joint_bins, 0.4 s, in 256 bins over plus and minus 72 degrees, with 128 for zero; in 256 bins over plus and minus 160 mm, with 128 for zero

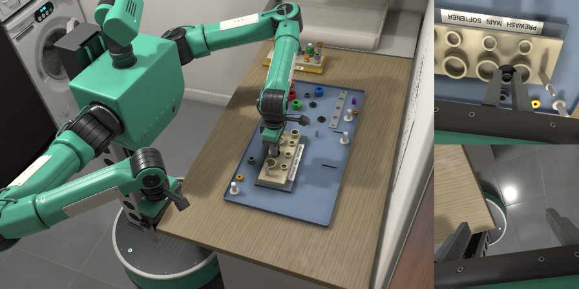R joints 140 71 -120 120 -68 98 -134, 440 -373 245, 0 0 -100, 0 -100 0, 110. L joints 102 30 -102 108 -82 82 -98, 532 85 97, 0 1 -100, 11 -99 -1, 15. Torso joints 578. Base. Camera 956 -796 1161, -42 56 -72, 86 49 -12

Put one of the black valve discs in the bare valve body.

128 128 128 128 128 128 128 255 127 123 128 127 128 127 134 1 128 128 128 128
